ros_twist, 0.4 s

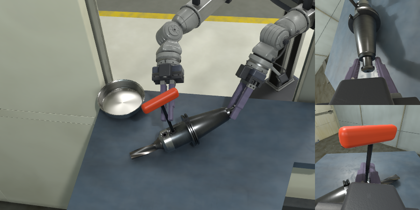R 837 174 138, 59 71 -39, 71 -68 -17, 7. L 655 232 69, 72 15 -68, -34 -77 -53, 35. Camera 1184 698 930, -34 -55 -76, -81 58 -6

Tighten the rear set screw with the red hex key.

right_twist: {linear: {x: 0.000, y: 0.000, z: 0.000}, angular: {x: -0.07, y: -0.07, z: -0.79}}
right_gripper: {position: 0.000}
left_twist: {linear: {x: 0.000, y: 0.001, z: 0.000}, angular: {x: 0.00, y: 0.00, z: 0.00}}
left_gripper: {position: 0.000}
